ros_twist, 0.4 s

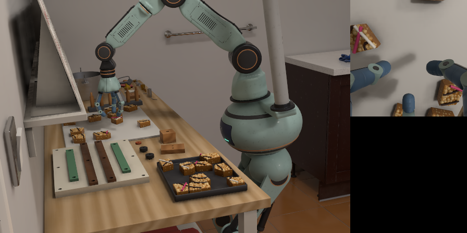R 521 -89 935, 0 0 -100, 27 96 0, 53, tips 0 -35 146, 30 17 146, -30 17 146. Base. Camera 566 1704 1418, -16 -95 -28, -98 19 -6

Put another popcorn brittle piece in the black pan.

twist: {linear: {x: 0.113, y: -0.245, z: -0.015}, angular: {x: -0.01, y: 0.01, z: -0.90}}
gripper: {position: 0.053}
thumb: {thumb_x: 0.000, thumb_y: 0.000, thumb_z: 0.000}
index: {index_x: 0.000, index_y: 0.000, index_z: 0.000}
middle: {middle_x: 0.000, middle_y: 0.000, middle_z: 0.000}
cmd_vel: {linear: {x: 0.000, y: 0.000}, angular: {z: 0.000}}
